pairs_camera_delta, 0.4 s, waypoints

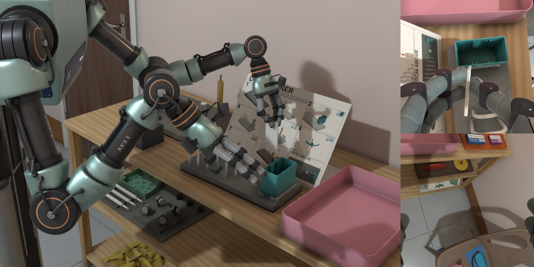R 76 83 973, 64 72 26, 43 -6 -90, 126, tips 0 -75 146, 12 74 147, -12 74 147. L 226 -36 1467, 26 96 11, -77 27 -58, 0, tips 0 9 145, 12 -7 147, -12 -7 147. Base. Camera 1606, 1 -90 -43

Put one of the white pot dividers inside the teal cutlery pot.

R: position x=+0 y=+0 z=+0 rotation rx=+0.2 ry=-0.2 rz=-0.2 thumb thumb_x=+0 thumb_y=+0 thumb_z=+0 index index_x=+0 index_y=+0 index_z=+0 middle middle_x=+0 middle_y=+0 middle_z=+0 | L: position x=+34 y=+23 z=-56 rotation rx=+5.4 ry=-10.0 rz=+1.0 thumb thumb_x=+0 thumb_y=-12 thumb_z=-5 index index_x=+0 index_y=+10 index_z=-4 middle middle_x=+0 middle_y=+10 middle_z=-4 | base forward=+0 left=+0 turn_left=+0.0
